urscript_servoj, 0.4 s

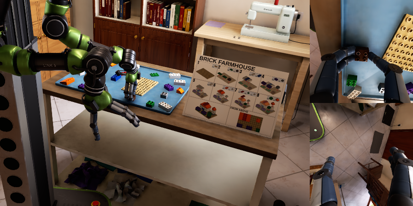R joints 1 -33 129 0 -105 0, 307 -227 216, 52 -2 -86, 86 -3 52, 126, tips 0 -75 146, 12 74 147, -12 74 147. L joints 19 -20 88 -43 -52 -101, 296 357 29, 0 0 -100, 26 97 0, 26, tips 0 23 145, 12 -21 147, -12 -21 147. Torso joints 817. Base. Camera 440 -1108 817, -1 87 -49, 100 5 7
servoj([0.0257, -0.5751, 2.2545, -0.0002, -1.8340, 0.0060]) # right
rq_move(0) # right
set_thumb([0.000, -0.075, 0.146]) # right
set_index([0.012, 0.074, 0.147]) # right
set_middle([-0.012, 0.074, 0.147]) # right
servoj([0.3260, -0.3552, 1.5435, -0.7518, -0.9046, -1.7683]) # left
rq_move(201) # left
set_thumb([0.000, 0.023, 0.145]) # left
set_index([0.012, -0.021, 0.147]) # left
set_middle([-0.012, -0.021, 0.147]) # left
set_torso([0.817])
set_base([0.000, 0.000, 0.0000])

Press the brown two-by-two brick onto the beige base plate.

servoj([0.4447, -0.3377, 1.6015, -0.6766, -0.8825, -1.9501]) # left
rq_move(234) # left
set_thumb([0.000, -0.006, 0.131]) # left
set_index([0.012, 0.003, 0.137]) # left
set_middle([-0.012, 0.003, 0.137]) # left
set_base([0.000, 0.000, -0.0001])
